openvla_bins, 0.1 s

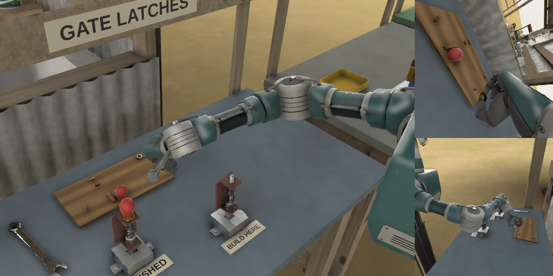R -119 81 1147, 17 54 83, -83 -38 42, 9, tips 18 30 107, 18 63 108, 6 45 65, -10 41 59, -21 41 53. Base. Camera 837, 5 -79 -61

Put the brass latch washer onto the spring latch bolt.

135 126 120 125 121 126 0 128 128 128 128 128 128 128 128 128 128 128 128 128 128 128 128 128 128
